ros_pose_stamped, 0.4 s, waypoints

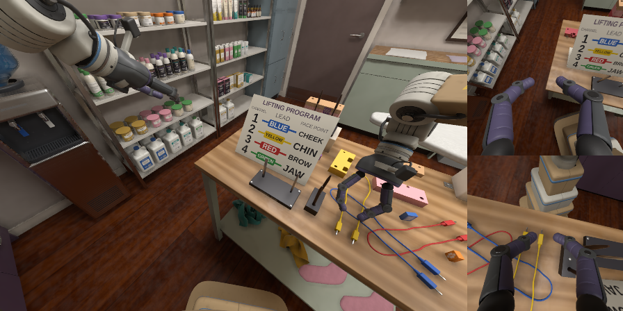R 349 -256 85, -53 34 -78, 38 91 14, 26, tips 0 -22 146, 0 21 146. L 480 238 291, 70 -17 -70, -25 -97 0, 36, tips 0 26 146, 0 -26 147. Base. Camera 113 12 460, 72 11 -69, 14 -99 0
right_pose: {position: {x: 0.3485, y: -0.2560, z: 0.0848}, orientation: {x: -0.163, y: -0.929, z: -0.129, w: 0.308}}
right_gripper: {position: 0.0262}
right_thumb: {thumb_x: 0.0000, thumb_y: -0.0217, thumb_z: 0.1460}
right_index: {index_x: 0.0000, index_y: 0.0211, index_z: 0.1463}
left_pose: {position: {x: 0.4800, y: 0.2378, z: 0.2908}, orientation: {x: 0.914, y: -0.115, z: 0.387, w: 0.047}}
left_gripper: {position: 0.0359}
left_thumb: {thumb_x: 0.0000, thumb_y: 0.0265, thumb_z: 0.1459}
left_index: {index_x: 0.0000, index_y: -0.0260, index_z: 0.1465}
base: {forward: 0.0000, left: 0.0000, turn_left: 0.000}

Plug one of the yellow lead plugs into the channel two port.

right_pose: {position: {x: 0.3471, y: -0.2534, z: 0.0241}, orientation: {x: -0.240, y: -0.908, z: -0.086, w: 0.332}}
right_gripper: {position: 0.0259}
right_index: {index_x: 0.0000, index_y: 0.0210, index_z: 0.1463}
left_pose: {position: {x: 0.4798, y: 0.2382, z: 0.2907}, orientation: {x: 0.914, y: -0.115, z: 0.387, w: 0.046}}
left_gripper: {position: 0.0355}
left_thumb: {thumb_x: 0.0000, thumb_y: 0.0266, thumb_z: 0.1459}
left_index: {index_x: 0.0000, index_y: -0.0261, index_z: 0.1465}
base: {forward: 0.0000, left: 0.0001, turn_left: 0.000}
